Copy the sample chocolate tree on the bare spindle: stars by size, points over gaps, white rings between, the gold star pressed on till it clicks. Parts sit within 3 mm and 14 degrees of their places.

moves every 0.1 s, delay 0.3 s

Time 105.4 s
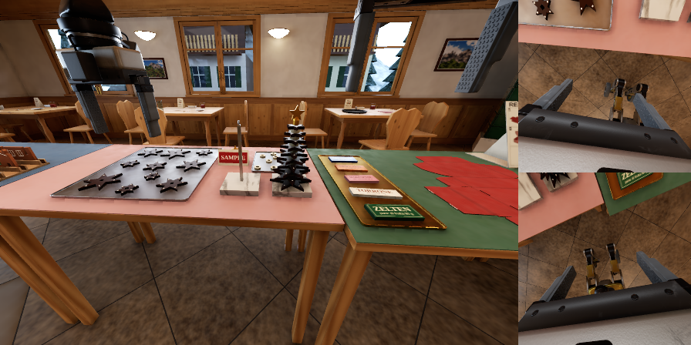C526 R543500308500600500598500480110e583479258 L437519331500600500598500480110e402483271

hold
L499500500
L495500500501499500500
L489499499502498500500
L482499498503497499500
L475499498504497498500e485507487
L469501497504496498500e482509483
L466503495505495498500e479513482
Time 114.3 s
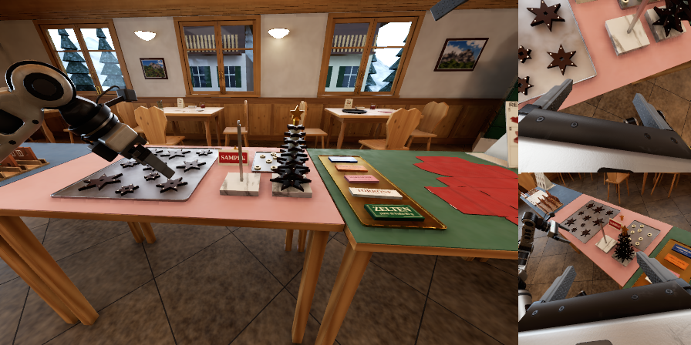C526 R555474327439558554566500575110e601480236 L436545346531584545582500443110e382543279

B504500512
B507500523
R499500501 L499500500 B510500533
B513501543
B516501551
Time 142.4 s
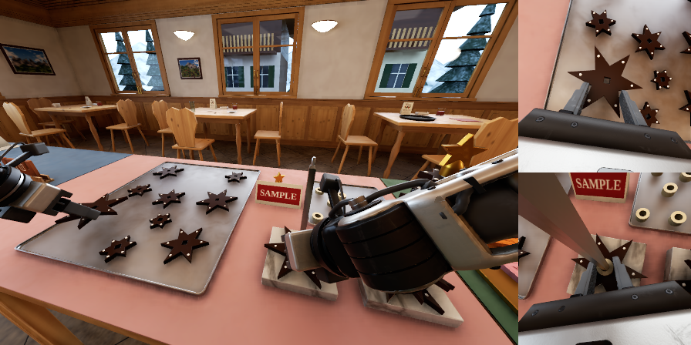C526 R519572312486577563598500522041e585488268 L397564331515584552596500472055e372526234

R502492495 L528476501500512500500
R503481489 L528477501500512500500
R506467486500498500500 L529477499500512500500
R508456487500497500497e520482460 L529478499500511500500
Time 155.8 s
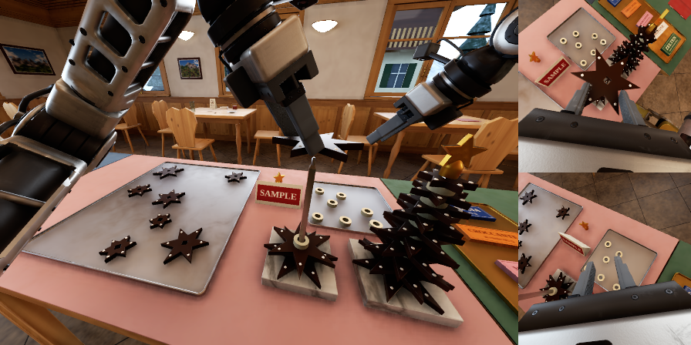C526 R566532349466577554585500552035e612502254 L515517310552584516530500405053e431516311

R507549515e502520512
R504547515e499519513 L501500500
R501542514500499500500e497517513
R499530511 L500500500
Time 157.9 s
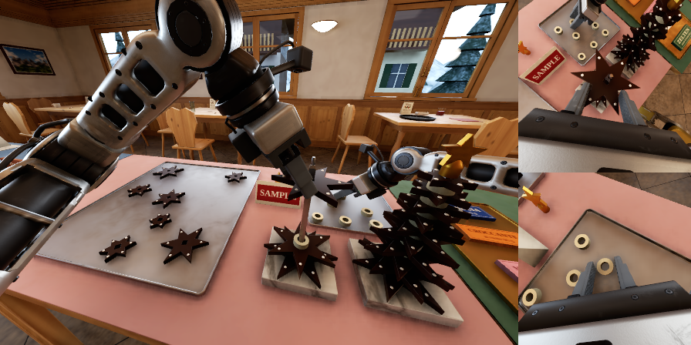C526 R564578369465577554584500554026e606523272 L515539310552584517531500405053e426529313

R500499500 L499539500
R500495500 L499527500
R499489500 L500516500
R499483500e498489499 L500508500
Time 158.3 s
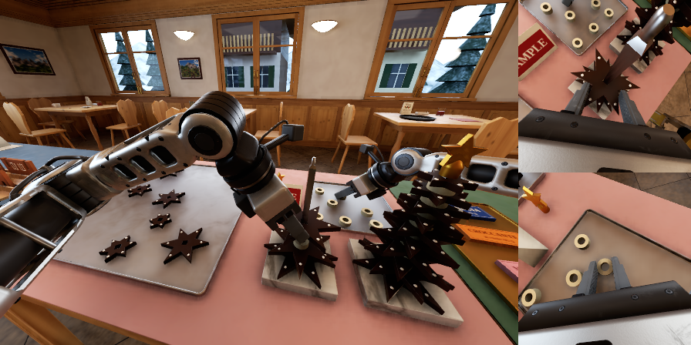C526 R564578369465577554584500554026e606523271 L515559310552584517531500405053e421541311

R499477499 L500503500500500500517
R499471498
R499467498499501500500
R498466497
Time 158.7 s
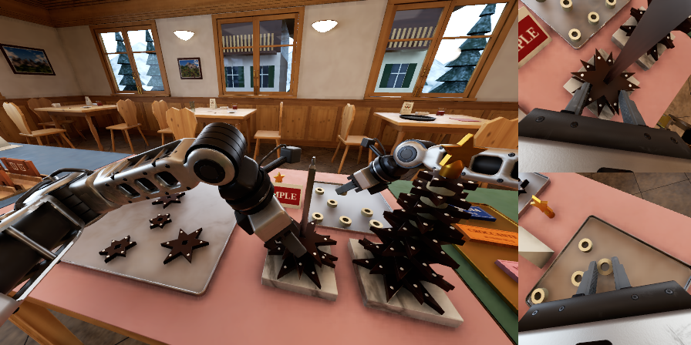C526 R564571368465577554584500554026e606519271 L515564310552584517531500405069e420543311

R496466496500501500500 L499499500
R496467495e497482494 L494493500
R495467494 L487487502500499500500
R494466493500501500500 L476483510500494500500
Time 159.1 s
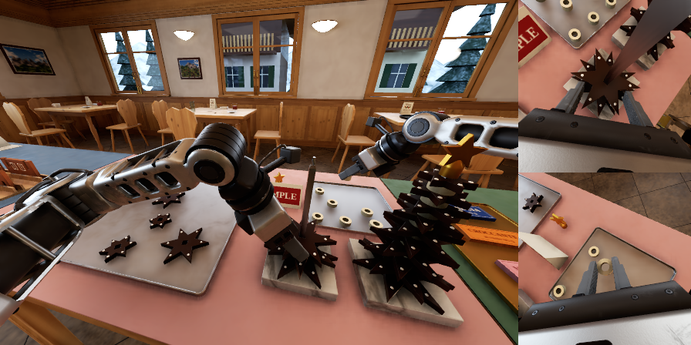C526 R563558367466577554585500553026e605515270 L515564310552584517531500405070e420543311

R493467493 L466482519500488500495
R492468491 L460485526500484500500
R491469489500501500500e496483493 L459489530500482500500
R490470488e495482492 L460492533500482500500
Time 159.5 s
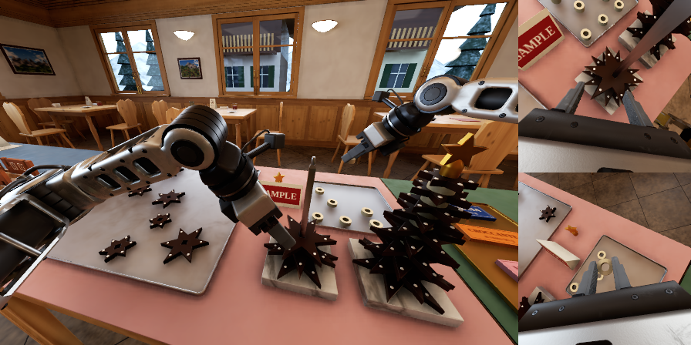C526 R561542364467577555586500552026e604506267 L505557314550584522540500408068e411540307

R489470487e496484492 L460494535500482500500
R488472486 L460497536500481500500
R486473484500501500500 L460498535500481501500
R485475482 L460499535500481501500
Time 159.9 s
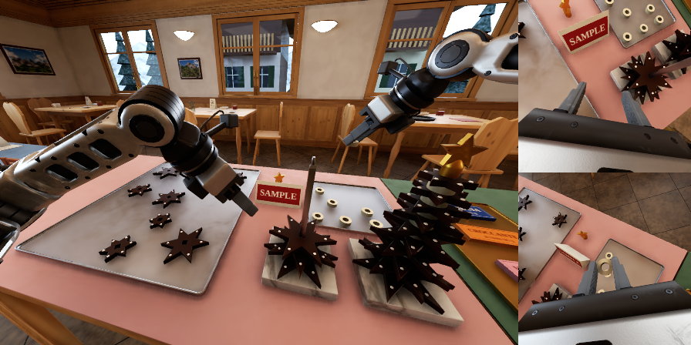C526 R556528359467577555586500551026e602499263 L487553328543584534563500422065e399538299

R484477480 L460500536500481500500
R483480479 L461501537501482500500
R482483477499501500500e496485487 L461501536501482500500
R480487476 L461502536500481500500
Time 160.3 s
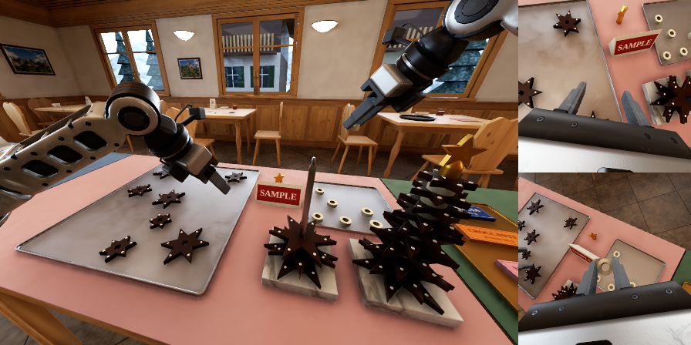C526 R550517351468577556587500550026e601493259 L469553344531584545583500444065e392538293

R479490475500501500500 L461503536500481501500e499497499
R479494474 L461504537500481501500e501497501
R479497473 L462503536501482500500e502499502
R478500474 L462505536501482500500
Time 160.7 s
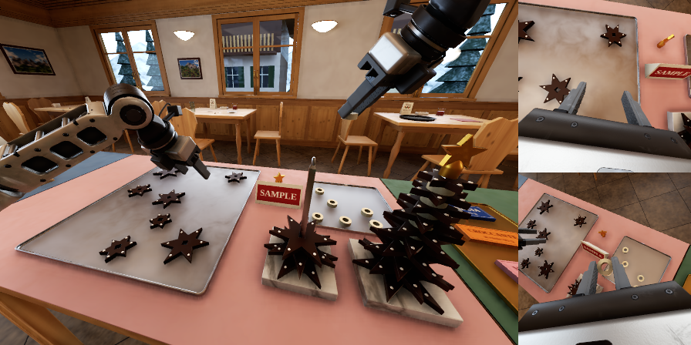C526 R541511340469577556587500549026e600488253 L451554359517584551595500469065e391538291

R478503474500501500500 L462507536501481500500
R479506474 L463508536500481500500
R479507474e495491489 L464508536500482500500
R480509476499500500500 L465510537501482501500
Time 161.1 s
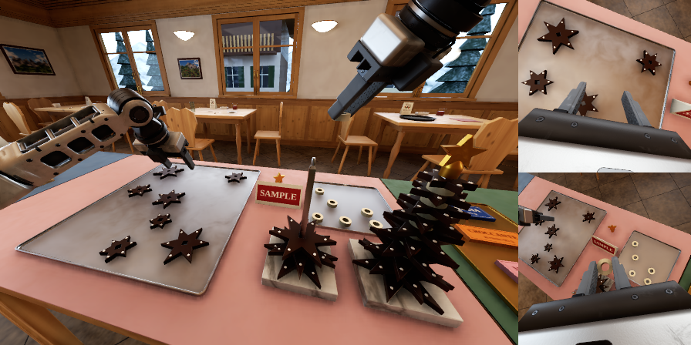C526 R532511328469577557588500548026e599484248 L434556375502584554600500497065e392538293

R482510478499501500500 L466512536501482501500
R485509482 L470515533501483500500
R488507485 L475516529501485500500
R491505489 L484514521501490500500
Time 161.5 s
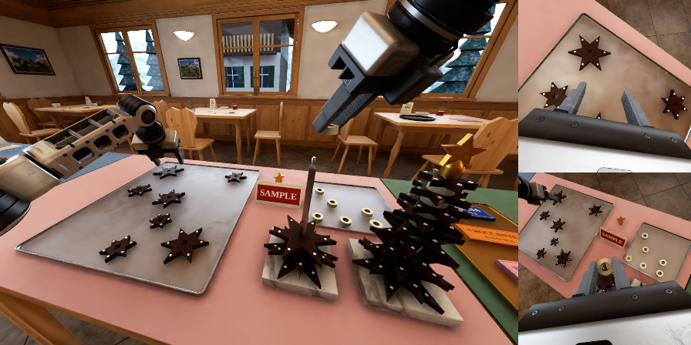C526 R523514317470577557588500547026e598480244 L417560391486584552597500525065e399539299

R494503493 L492510513501495501500
R497501496 L497506506
L500503502500500500500
R500500500
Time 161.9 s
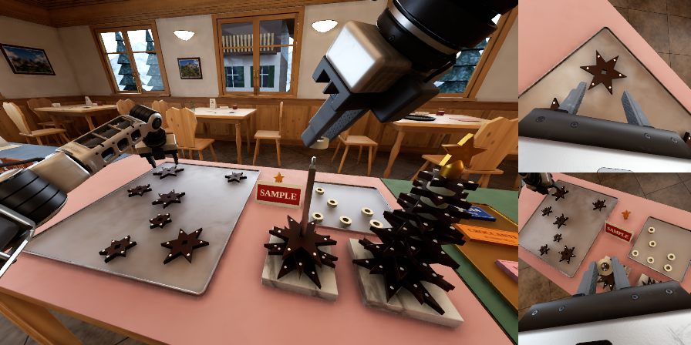C526 R519517312470577557589500546026e596479243 L409567400478584550592500540065e407539304

hold
R500500500
hold
hold
R500506500 L499506503
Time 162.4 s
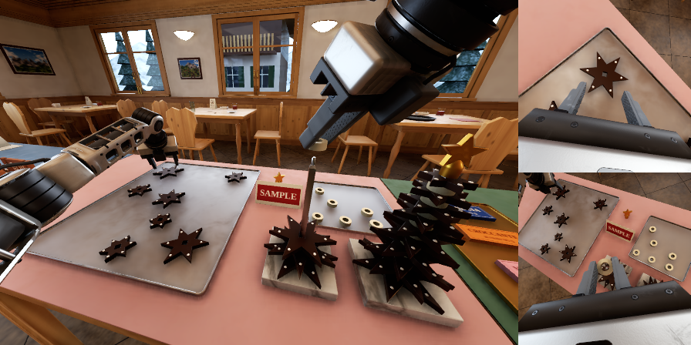C526 R519517312470577557588500547026e596479243 L409567401478584550592500540065e407539305

R500513500e499499499 L497514506
R500516501 L495521510
R499516500 L494523512
R500517500 L496519510
R500520500 L497512506
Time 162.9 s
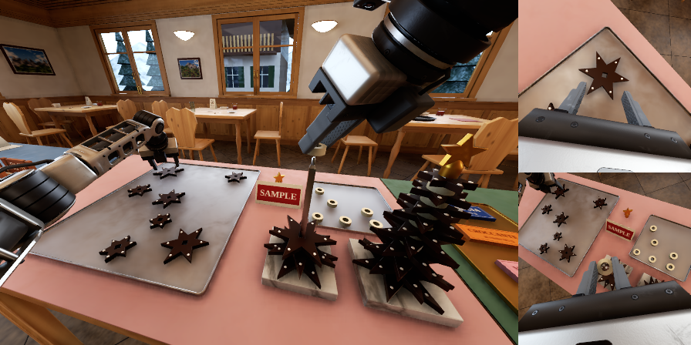C526 R519520312470577557588500547026e596479243 L408571402478584550592500540065e409541306

R500531500 L498505503
R500543500e497501507 L499502501500500500460
R501549500e493499509 L500500501500500500460
R501550500e495505517 L500500500500500500460
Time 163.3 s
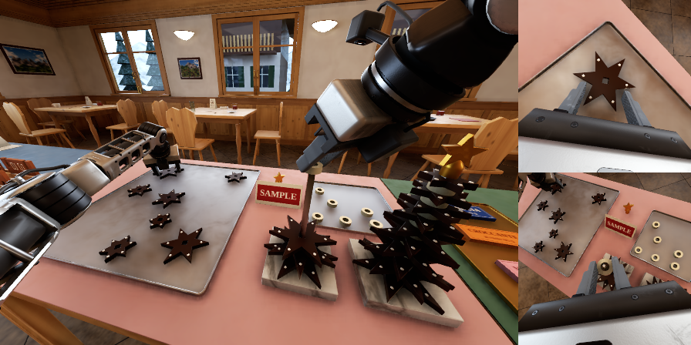C526 R519529312470577557589500547026e597480245 L406578406478584550592500540065e412542307

R500545499e499512523 L500500500500500500490
R499537499e499512521 L500499500500500500490
R500526500 L501493499500500500490
R500516500 L503486498500501500500
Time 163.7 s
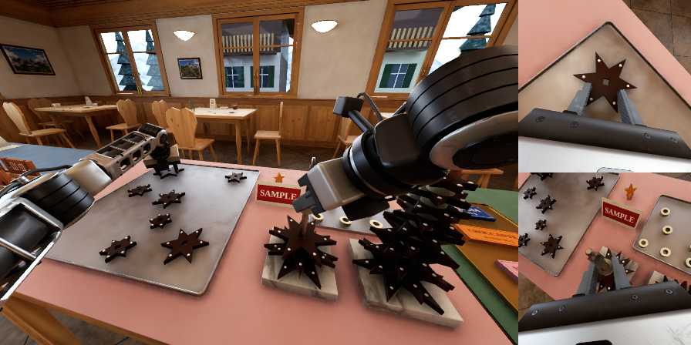C526 R519551312470577556588500547026e595482252 L406579406478584550592500540049e413542308

R500507500 L507477495500506500500e491490496
R501502500500500500514 L512471491500512500500
R501500500501500500512 L516469487500515500500
L520470485500516500500
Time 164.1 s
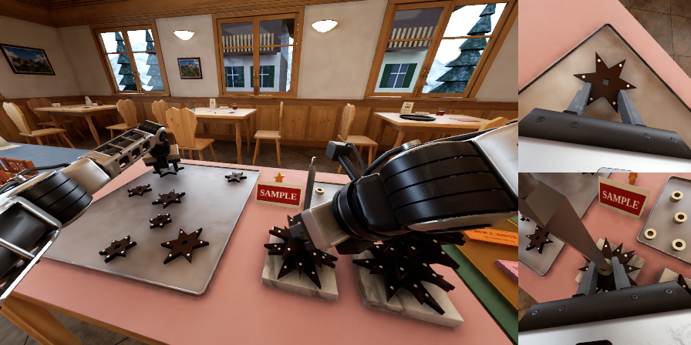C526 R519561312470577556588500547026e594485256 L407574406479584550592500538049e411540307

L522471483500516500500
R500499499 L523472482500516500500
R503493494 L525474481500516500500
R507485489 L526476479500516500500
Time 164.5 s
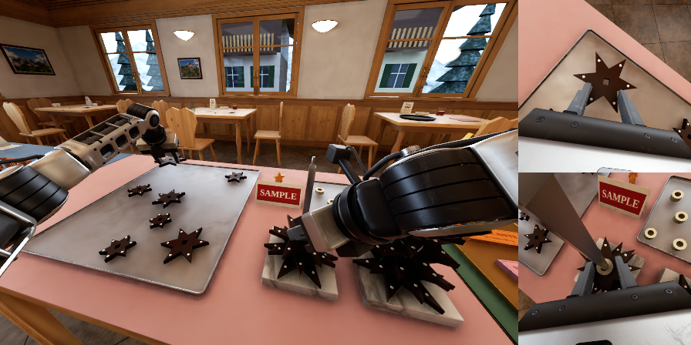C526 R519561312470576557588500547038e595485256 L415561400491584554599500516049e404537303

R513474482500499500500 L526476478500516500500
R518467475499498500497e531507464 L526477479499516499500
R522463472500497500500e536516461 L528479478499516499500
R525463473500497500500e535522460 L528480477500516500500
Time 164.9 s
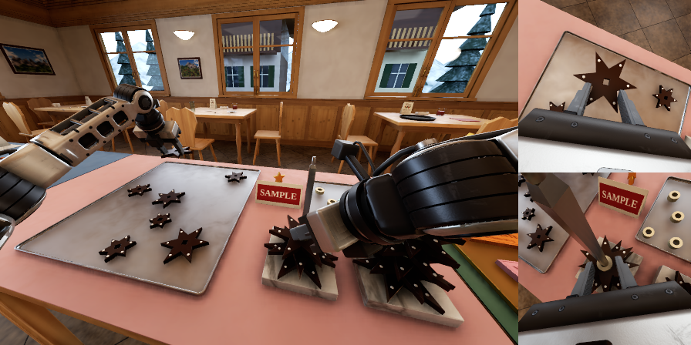C526 R521556309470576557588500547038e599484248 L426550391504583555600501492049e400535300

R526463473499496500500e533530465 L527480477500516500500
R528464473499496499500e529535472 L527481477500516500500
R531465475500497499500e524535476 L529482476500517500500
R533465477500497500500e519533479 L529483476500517500500
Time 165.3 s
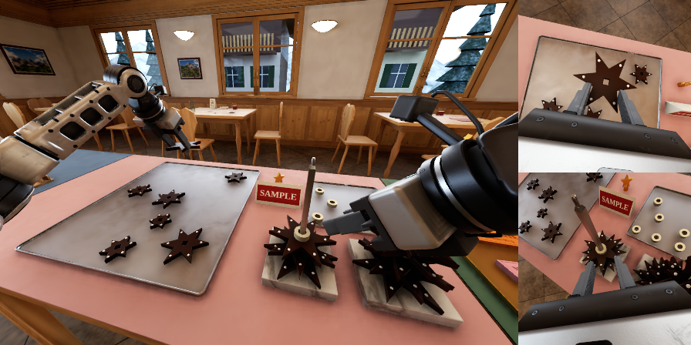C526 R530542298468576556587500550035e611490235 L436542383516584552596500471049e399533299

R535467479499497500500e514528480 L528483475499516500500
R538469481499497500500 L528485475499516500500
R541471485500496499500 L529485475500516500500e504493502
R545475491500496499500 L529485475500516500500
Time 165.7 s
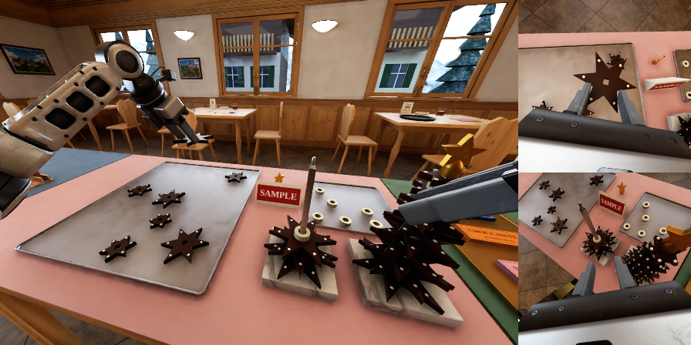C526 R543526287465576554584500554035e623506224 L449534372528584547585501448049e400531300

R548485502499497500500 L530486474500516500500
R548498514499498500500 L530487474500516500500
R541512526500497500500 L529488474499516500500
R531522534500497499500 L529489473499516499500
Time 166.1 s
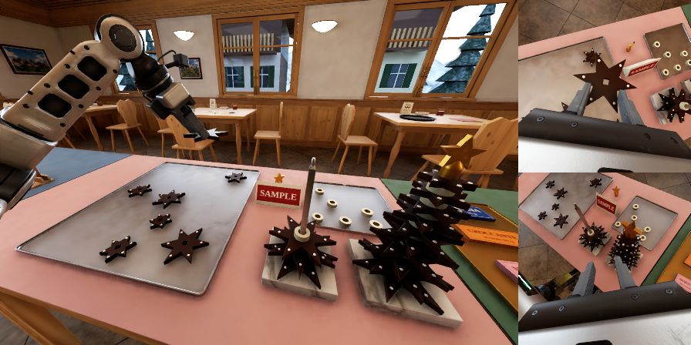C526 R561514281462576552581500559035e627516216 L462527361538584538570501428049e402528301

R523529538500498499500 L530490473500517499500
R517533539500498500500 L529491473500517500500
R512535540500497500500 L529491473500516500500
R508536540500497499500 L530492473500516500500
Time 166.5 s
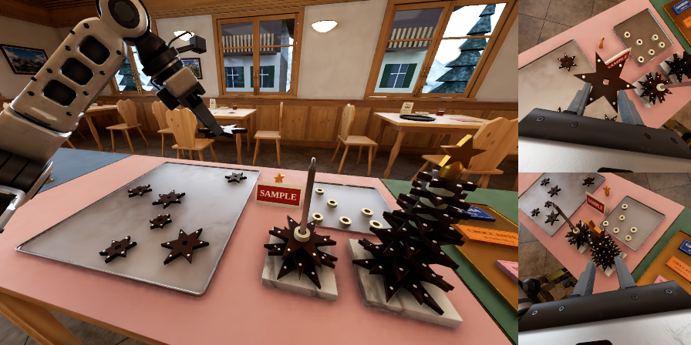C526 R579519293459577550577500564035e628523216 L477521348548584526548500412049e409526305

R505537539500497499500 L530493472500516500500
R503538539500497500500 L529494472500516500500e518493506
R501538539501497500500 L529495472499516500500e518494505
R499538539501498500500 L529497472499516500500
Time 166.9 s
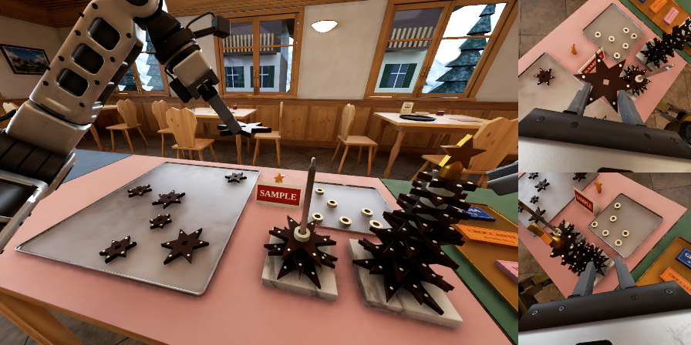C526 R583532308457577547574500567035e628523221 L488518338552584515527501404049e415524308

R498539539500498500500e495499529 L530499472500516500500
R497539537500497500500e493499532 L529500472500516499500
R495536534500497500500 L525502475500514499500
R494532530500498499500 L521504480500512500500
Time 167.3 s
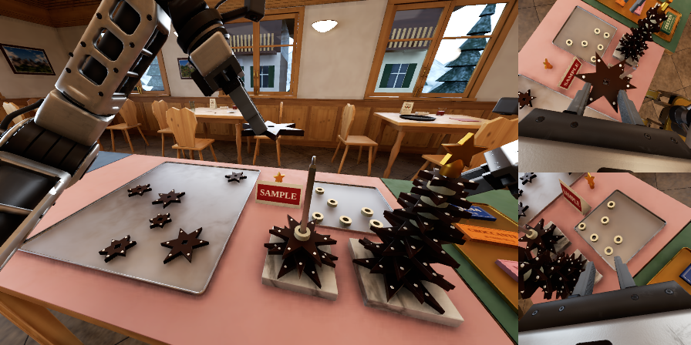C526 R584550326454577545571500571035e626522235 L503515324554584500500500400049e426521311

R494524522501499499500 L515504485500508500500
R496515513 L510504490
R497507506 L505502495
hold
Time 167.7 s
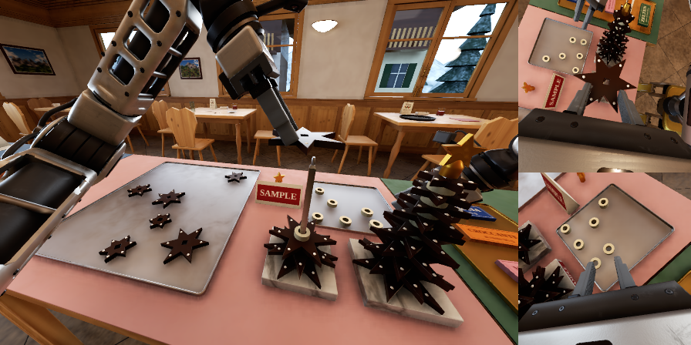C526 R581565340453577543567500574035e623524247 L514517314553584489479501402049e434521313

hold
L500500500
hold
hold
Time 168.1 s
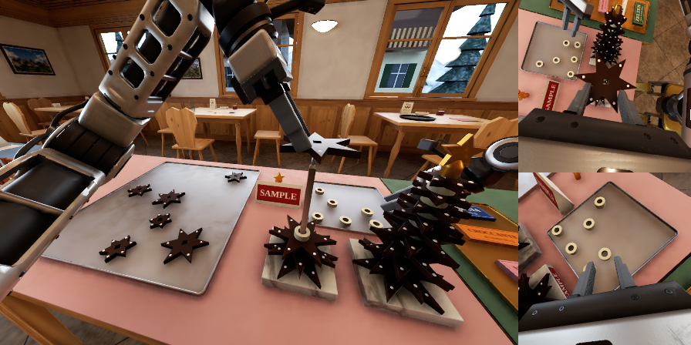C526 R581568342453577543567500574035e622525248 L516517312553584489479500402049e435521313

R496506504 L499505501500501500500
R492513507 L499511501
R488520511 L499514501499501500500
R487521512 L499515500
R489517510e494503513 L500516500
R494511506e496501508 L500519500
